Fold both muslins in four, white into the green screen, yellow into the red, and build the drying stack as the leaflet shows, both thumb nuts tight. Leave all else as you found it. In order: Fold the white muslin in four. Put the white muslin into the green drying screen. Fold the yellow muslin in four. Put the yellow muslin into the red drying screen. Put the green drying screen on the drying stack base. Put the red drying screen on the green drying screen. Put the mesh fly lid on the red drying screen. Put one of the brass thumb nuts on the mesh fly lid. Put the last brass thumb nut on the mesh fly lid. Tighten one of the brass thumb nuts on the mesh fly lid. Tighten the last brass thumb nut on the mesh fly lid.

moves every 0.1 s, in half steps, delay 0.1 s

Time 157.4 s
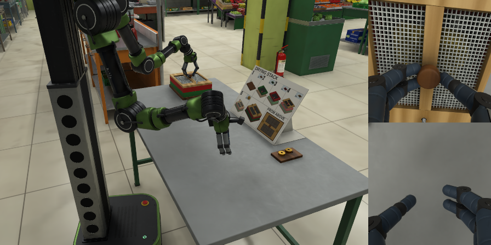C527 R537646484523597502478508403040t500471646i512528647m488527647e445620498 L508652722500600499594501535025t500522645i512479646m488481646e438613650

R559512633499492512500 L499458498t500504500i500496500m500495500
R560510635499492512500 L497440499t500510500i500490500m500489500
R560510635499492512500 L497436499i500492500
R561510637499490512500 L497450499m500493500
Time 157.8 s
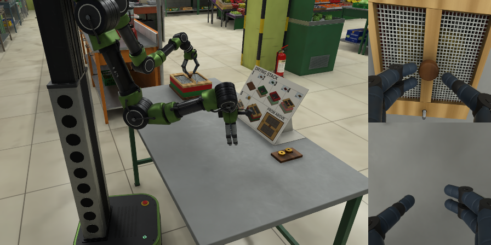C527 R548648507515599502482504402042t500470646i512529647m488529647e454617502 L508645721499600499594501535042t500530645i512470646m488472646e439612651

R561510637499490512500 Lm500497500
R561510637499490512500 Lm500498501
R560510635499492512500
R560510635499492512500
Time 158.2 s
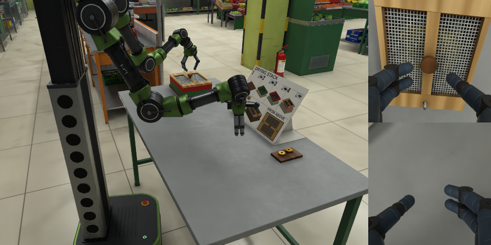C527 R558650528508600501487502401042t500470646i512529647m488529647e466612509 L508642722499600499594501535047t500533645i512469646m488468646e440612652

R559510632499492512500
R553508619499492512500
R544506599500494509500
R527502565
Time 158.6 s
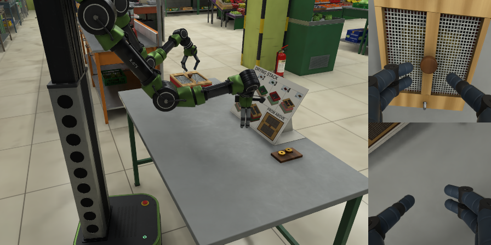C527 R566652546501600500491500400042t500470646i512529647m488529647e476606515 L508642722499600499594501535047t500533645i512469646m488468647e440612652

R513500534501498502500
hold
R500498500
hold
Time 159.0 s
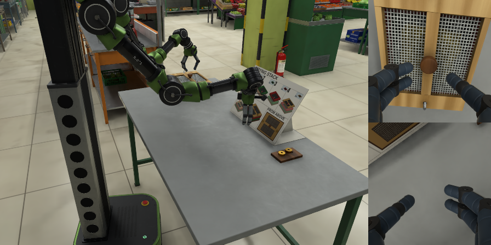C527 R568652552500600500492500400042t500470646i512529647m488529647e482601519 L508642722499600499594501535047t500533645i512469646m488468647e440612652

hold
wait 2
R498498496
R498498495
hold
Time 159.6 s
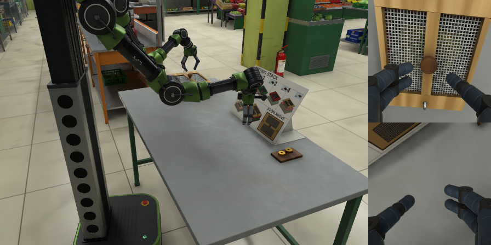C527 R568652552500600500492500400042t500470646i512529647m488529647e482601519 L508642722499600499594501535047t500533645i512469646m488468647e440612652

hold
hold
hold
B506495500
B515487500
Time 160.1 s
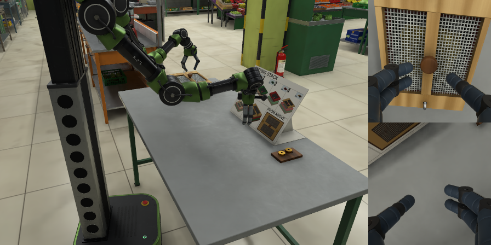C527 R568652552500600500492500400042t500470646i512529647m488529647e482601518 L508642722499600499594501535047t500533645i512469646m488468647e440612652

B526477499
B535470499
B542464499
B546461499
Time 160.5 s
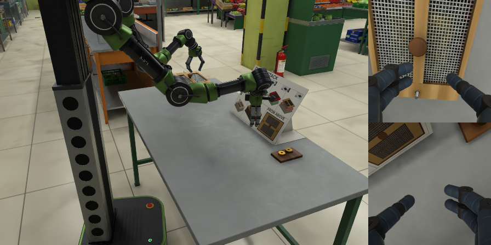C527 R578652544500600500492500400042t500470646i512529647m488529647e493601511 L518641714500600499594501535047t500533645i512469646m488468647e451612644

B547460498
B544462499
B539466499
B532472499
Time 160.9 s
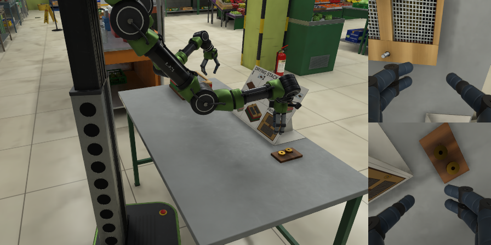C527 R603653527499600500492500400042t500470646i512529647m488529647e518601493 L543642697499600499594501535047t500533645i512469646m488468647e476612626

B522481499
B511490500
hold
hold
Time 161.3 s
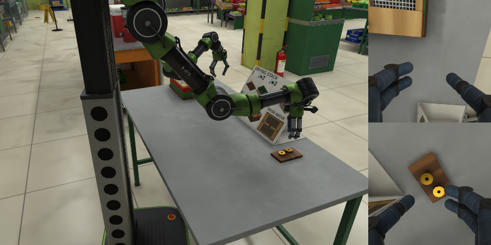C527 R612653520499600500492500400042t500470646i512529647m488529647e524602488 L553641690499600499594501534047t500533645i512469646m488468647e483612621

hold
hold
hold
R504502494
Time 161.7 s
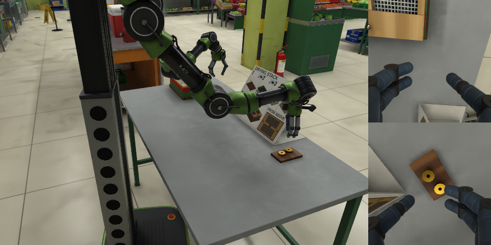C527 R610652521500600500492500400042t500470646i512529647m488529647e524601488 L551642691500600499594501534047t500533645i512469646m488468647e483612622

hold
hold
hold
hold
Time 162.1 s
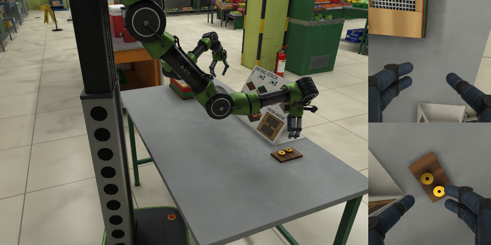C527 R611652520500600500492500400042t500470646i512529647m488529647e524601488 L552642691499600499594501534047t500533645i512469646m488468647e483612621

hold
hold
hold
R500528500
